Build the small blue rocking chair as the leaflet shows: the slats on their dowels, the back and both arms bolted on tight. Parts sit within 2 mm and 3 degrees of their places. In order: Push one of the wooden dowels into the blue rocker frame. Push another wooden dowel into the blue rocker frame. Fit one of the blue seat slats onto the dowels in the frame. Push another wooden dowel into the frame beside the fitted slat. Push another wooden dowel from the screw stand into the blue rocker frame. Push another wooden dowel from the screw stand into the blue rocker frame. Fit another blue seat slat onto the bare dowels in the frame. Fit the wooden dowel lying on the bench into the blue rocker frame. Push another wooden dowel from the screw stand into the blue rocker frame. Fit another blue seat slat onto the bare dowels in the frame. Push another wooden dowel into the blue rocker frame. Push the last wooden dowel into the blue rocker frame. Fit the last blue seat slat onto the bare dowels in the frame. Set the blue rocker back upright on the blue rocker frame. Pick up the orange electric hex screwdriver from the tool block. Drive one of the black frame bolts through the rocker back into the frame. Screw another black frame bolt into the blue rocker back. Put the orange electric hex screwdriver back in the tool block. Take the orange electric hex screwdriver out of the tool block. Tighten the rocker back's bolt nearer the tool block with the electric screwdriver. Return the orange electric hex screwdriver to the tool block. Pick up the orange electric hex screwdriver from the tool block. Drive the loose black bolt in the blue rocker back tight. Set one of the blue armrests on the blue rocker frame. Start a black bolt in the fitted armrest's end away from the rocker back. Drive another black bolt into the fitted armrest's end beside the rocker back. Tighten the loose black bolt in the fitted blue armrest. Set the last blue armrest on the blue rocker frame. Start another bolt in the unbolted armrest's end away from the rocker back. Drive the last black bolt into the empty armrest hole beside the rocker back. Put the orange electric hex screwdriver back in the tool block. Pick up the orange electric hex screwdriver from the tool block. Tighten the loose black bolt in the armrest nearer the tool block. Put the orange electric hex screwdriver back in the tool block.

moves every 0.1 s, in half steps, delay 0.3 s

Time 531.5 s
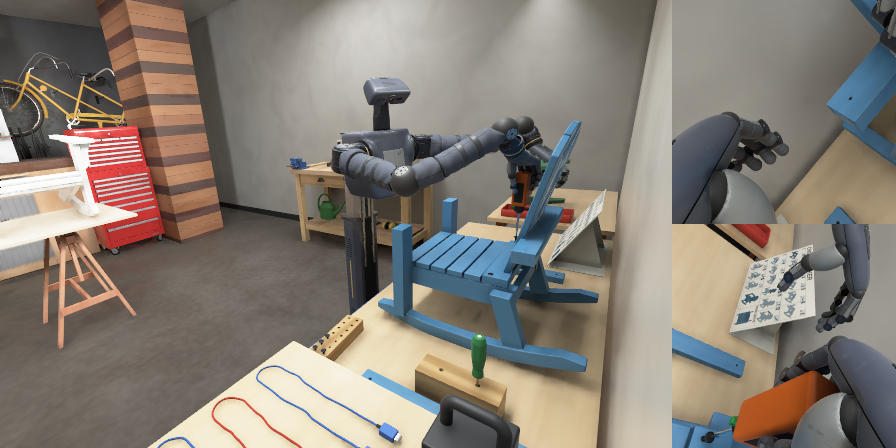C518 R644563509509599495582495557037t515521624i521571626m504574625r486565621l473568609e550548497 L681566537500600500448500585073t515497624i521409626m504409625r487409621l472407608e678538636

hold
R501518496
hold
hold
R501520496
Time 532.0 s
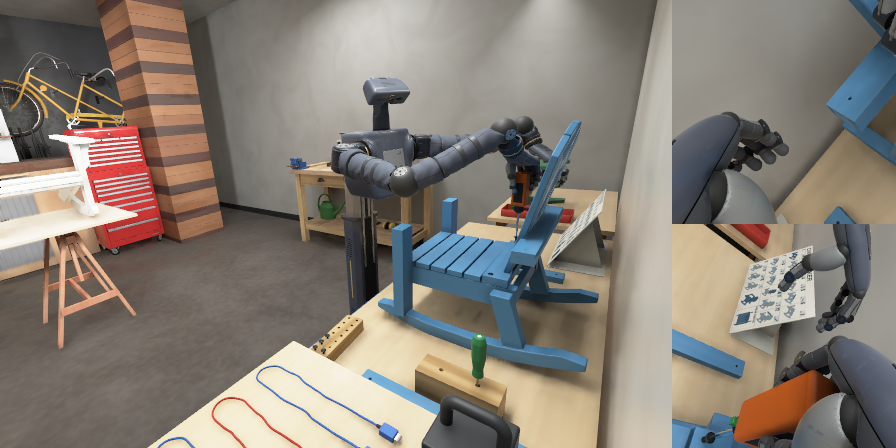C518 R644563510510599495582495557037t514521624i521571626m504574625r486565621l473568609e549548497 L681566538500600500448500585073t515497624i521409626m504409625r487409621l472407608e678538636

hold
hold
Rt502531490i499483495
hold
hold
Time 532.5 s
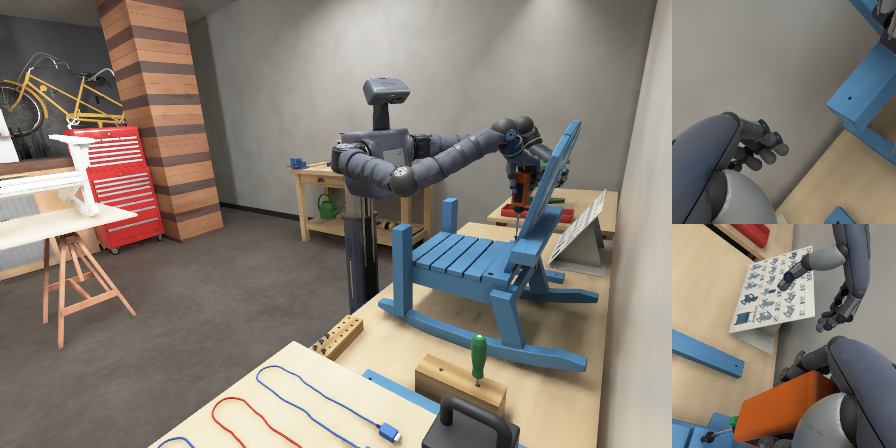C518 R644563510510599495582495557037t514521624i521571626m504574625r486565621l473568609e549548497 L681566538500600500448500585073t515497624i521409626m504409625r487409621l472407608e678538636

R500514497t503533489i499483495m500485495
R500510497t504535489i499482495r501498500
R501508499t504536488i499481495
hold
Rm500485495
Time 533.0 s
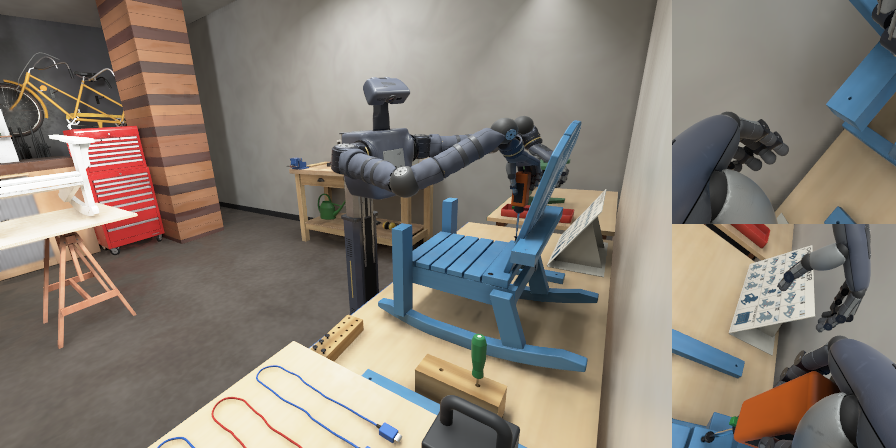C518 R644563510509599495582495557037t514521624i521571625m504574625r486565621l473568609e550548497 L681566538500600500448500585073t515497624i521409626m504409625r487409621l472407608e678538636

hold
Rt503534489i500481495r501500500
hold
hold
hold
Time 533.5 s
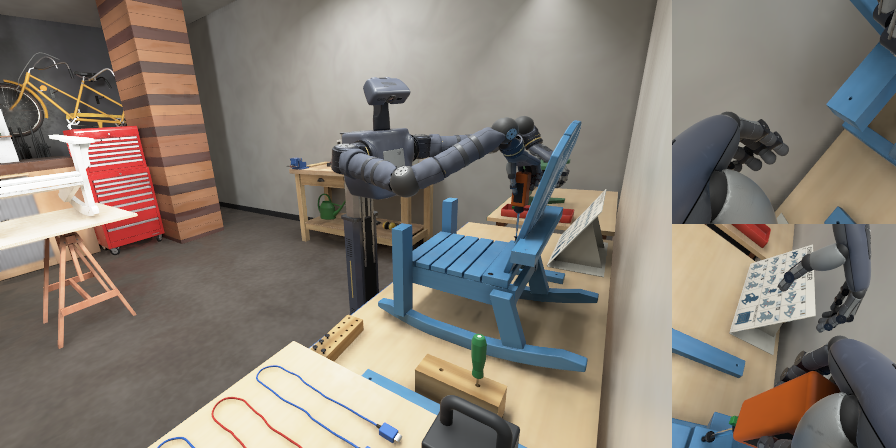C518 R644563510509599495582495557037t515521624i521571625m504574625r486565621l473568609e550548497 L681566537500600500448500585073t515497624i521409626m504409625r487409621l472407608e678538636

hold
Rt502533489i499483495r500498500
hold
hold
Ri499482495r500501500
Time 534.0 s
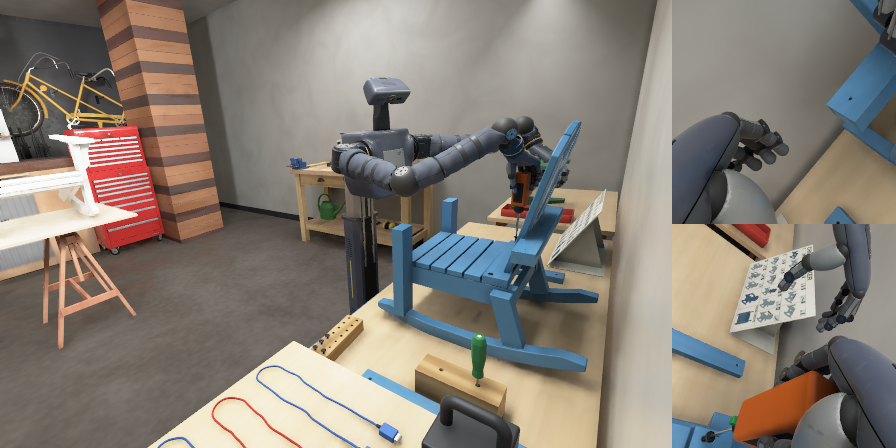C518 R644563510509599495582495557037t515520624i521571625m504574625r487565621l473568609e550548497 L681566537500600500448500585073t515497624i521409626m504409625r487409621l472407608e678538636

hold
hold
Rt502534489r501499500
hold
hold
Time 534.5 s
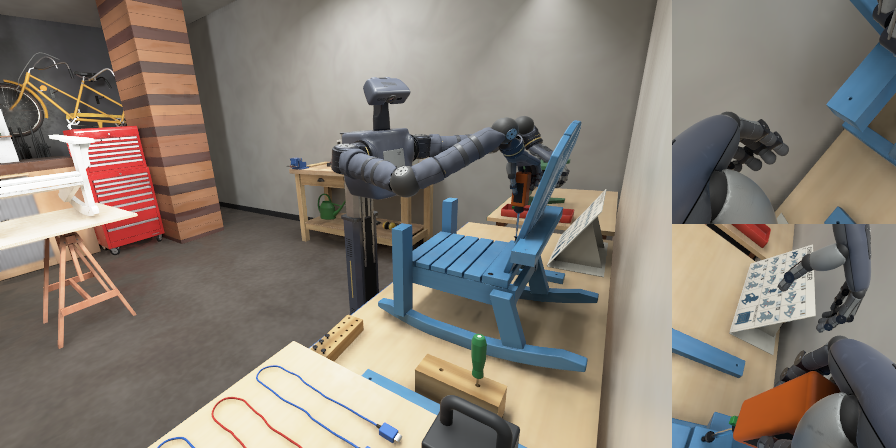C518 R644563510509599495582495557037t515521624i521571625m504574625r486565621l473568609e550548497 L681566537500600500448500585073t515497624i521409626m504409625r487409621l472407608e678538636

hold
hold
hold
Rt502533489
hold
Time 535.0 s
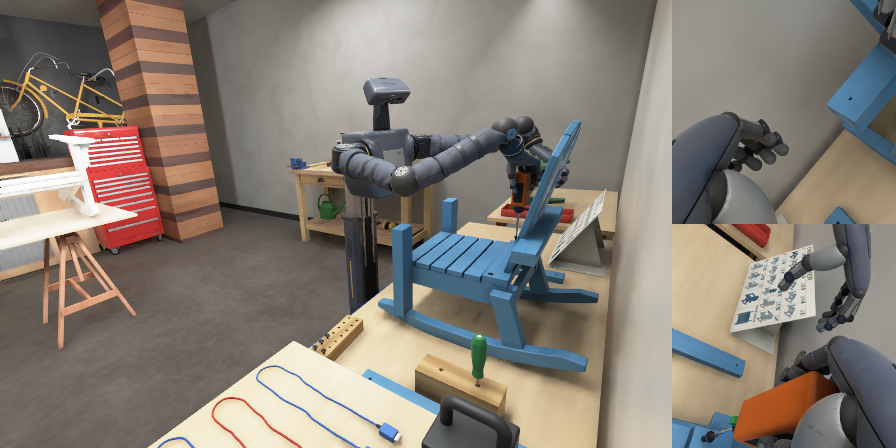C518 R644563510509599495582495557037t515521624i521571625m504574625r486565621l473568609e550548497 L681566537500600500448500585073t515497624i521409626m504409625r487409621l472407608e678538636

hold
hold
hold
hold
hold
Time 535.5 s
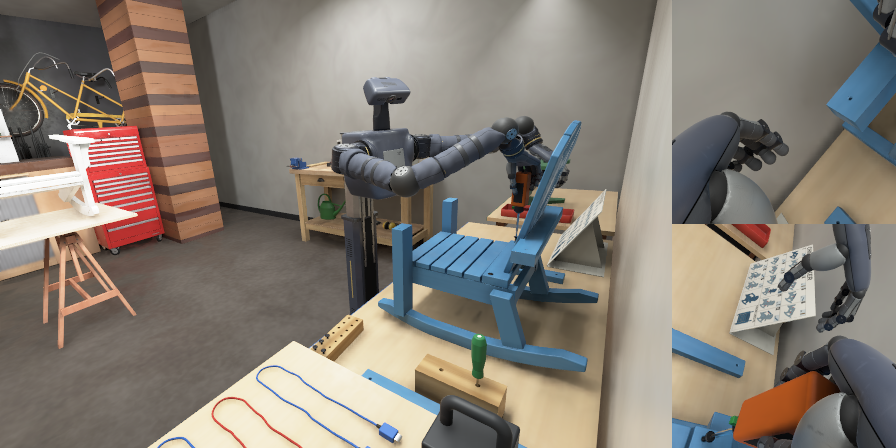C518 R644563510509599495582495557037t515520624i521571625m504574625r486565621l473568609e550548497 L681566537500600500448500585073t515497624i521409626m504409625r487409621l472407608e678538636

hold
hold
hold
hold
hold
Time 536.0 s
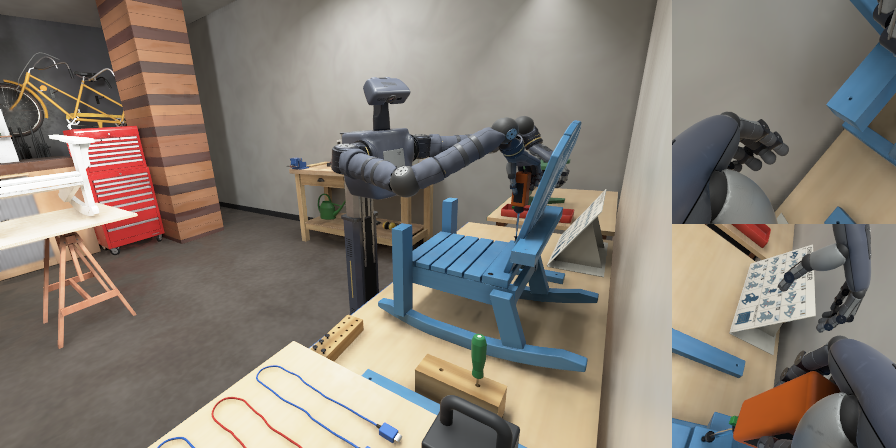C518 R644563510509599495582495557037t515520624i521571625m504574625r486565621l473568609e550548497 L681566537500600500448500585073t515497624i521409626m504409625r487409621l472407608e678538636

hold
hold
hold
hold
hold
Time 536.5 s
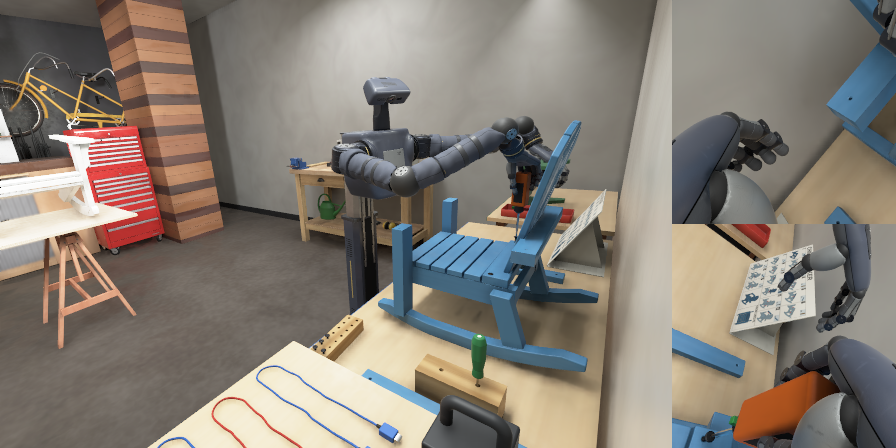C518 R644563510509599495582495557037t515520624i521571625m504574625r486565621l473568609e550548497 L681566537500600500448500585073t515497624i521409626m504409625r487409621l472407608e678538636

Rt501533489
hold
hold
hold
hold
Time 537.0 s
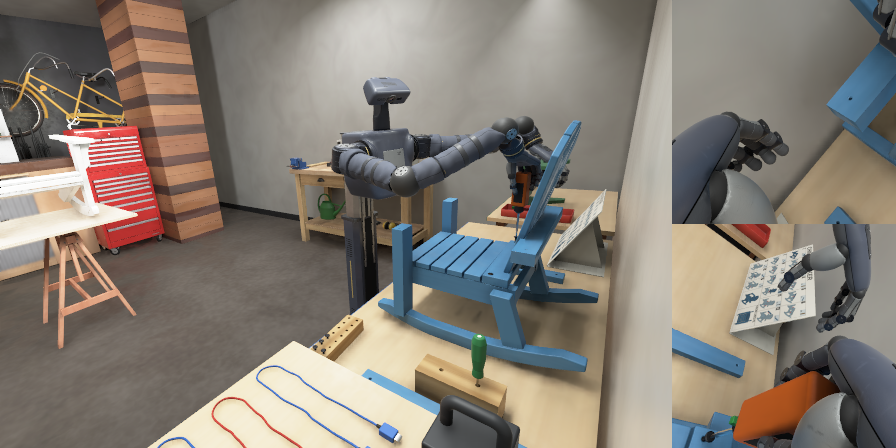C518 R644563510509599495582495557037t515520624i521571625m504574625r486565621l473568609e550548497 L681566537500600500448500585073t515497624i521409626m504409625r487409621l472407608e678538636

hold
hold
hold
hold
hold
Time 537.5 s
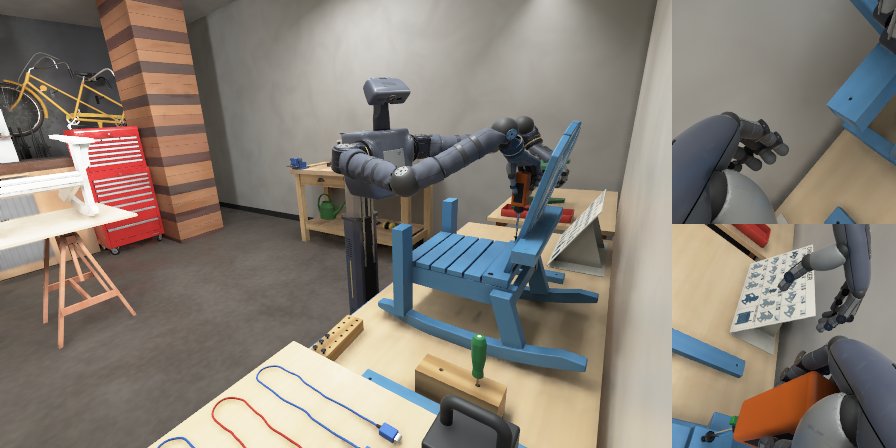C518 R644563510509599495582495557037t515520624i521571625m504574625r486565621l473568609e550548497 L681566537500600500448500585073t515497624i521409626m504409625r487409621l472407608e678538636

hold
hold
hold
hold
hold
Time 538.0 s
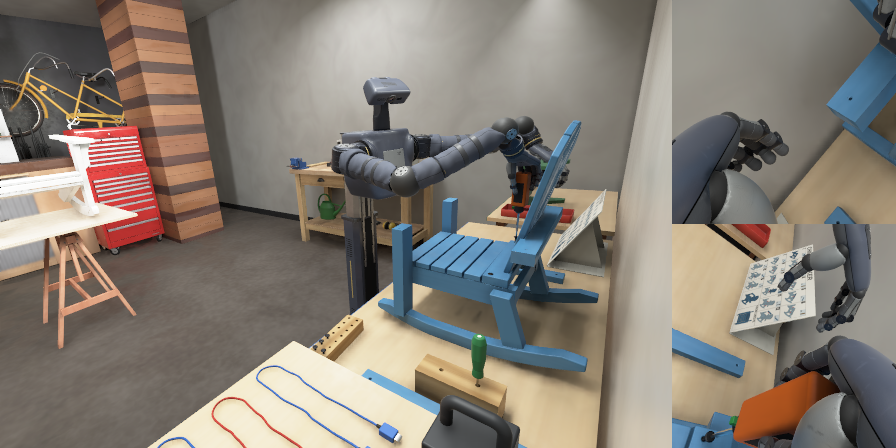C518 R644563510509599495582495557037t514520624i521571625m504574625r486565621l473568609e550548497 L681566537500600500448500585073t515497624i521409626m504409625r487409621l472407608e678538636

L497512494497496508500t500508500i500492500m500492500r500492500l500494497
L493524487493492518500t500515499i500487500m500485500r500484500l501491496
L490534484489488525500m500486500
L489540483487488530500i500492499r500492500l500493496
L487544482486486531500l499495497
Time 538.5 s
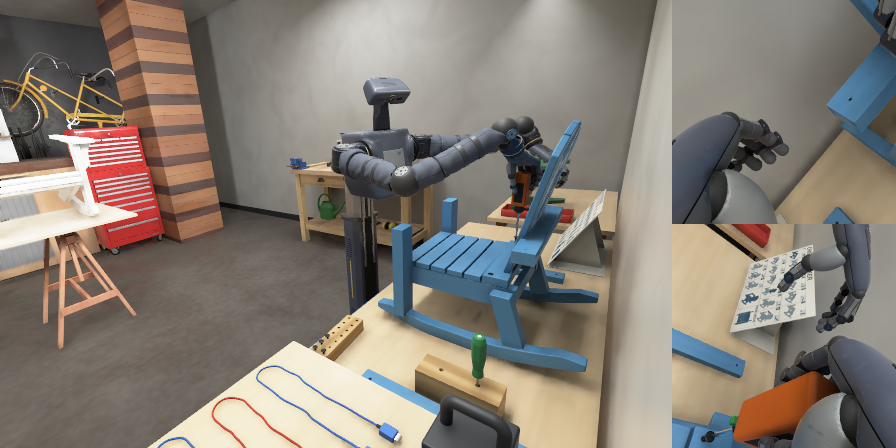C518 R644563510509599495582495557037t514520624i521571625m504574625r486565621l473568609e550548497 L680568537496600498446499584082t515501624i521405626m504405626r487405622l472405607e677539636

L487542482486486531500
L487542482486486531500
L487544482484486533500l499496498
L487544482484486533500
L486544483486486531500
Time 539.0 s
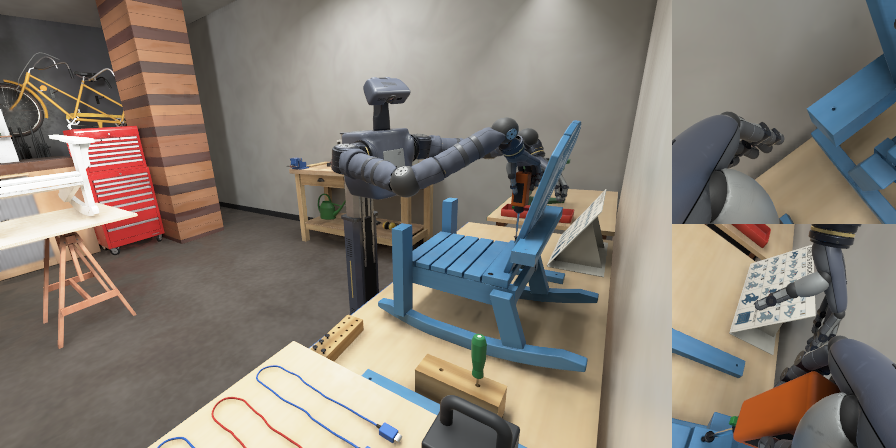C518 R644563510509599495582495557037t514520624i521571625m504574625r486565621l473568609e550548497 L676578532470594485438493578096t515512623i521396625m504394625r487393622l473399604e677547638

L484544482486486531500
Rt502533490i500483496m501486496r500499499 L484544482487486533500
L486544480486486531500e493528504
L486546480486486531500
L486546483486486531500
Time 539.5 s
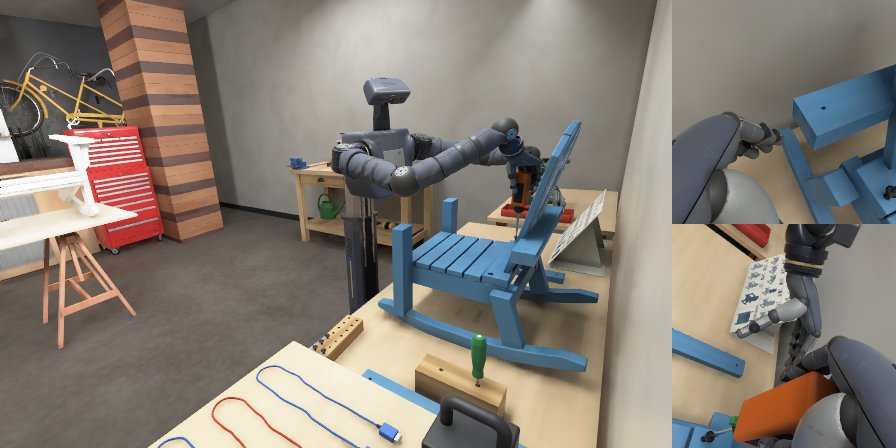C518 R644563510509599495582495557037t514520624i521571625m504574625r486565621l473568609e550548497 L671589526448579468432484571096t515512623i521396625m504394625r487393622l472396602e675556640

Rt502531491r501498499 L484546482486486531500
Ri499484496m500486496 L484544482486486531500
L484544482487486530500
Rt502531491r500499500 L486536486489488525500
L490528490492490520500
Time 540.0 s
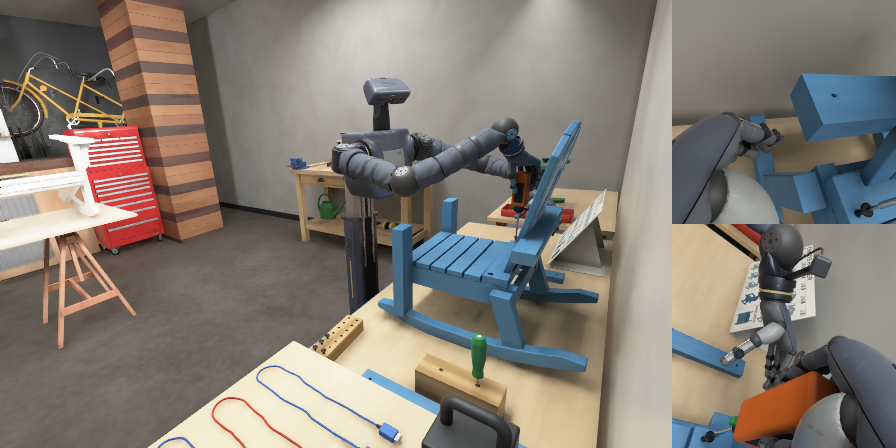C518 R644563510509599495582495557037t514520624i522571626m505574625r486565621l473568609e550548497 L666600521433556451429472565096t515512623i521396625m504394625r487393622l472396602e672565641

L496516493
hold
L501500499500500500500
hold
hold
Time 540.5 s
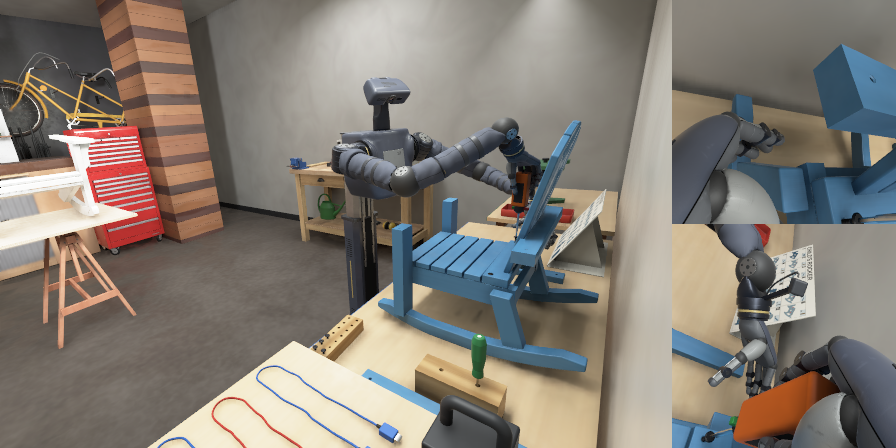C518 R644563510509599495582495557037t514520624i521571626m505574625r486565621l473568609e550548497 L663606518429540442430464562096t515512623i521396625m504394625r487393622l472396602e670571640

hold
hold
hold
L500502497
hold
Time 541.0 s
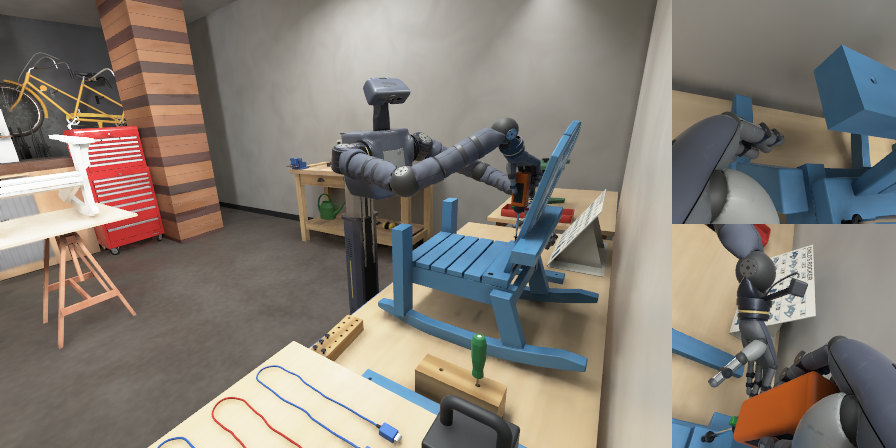C518 R644563510509599495582495557037t514520624i521571626m505574625r486565621l473568609e550548497 L663606518429540442430464562096t515512623i521396625m504394625r487393622l472396602e670571640

hold
hold
hold
hold
hold
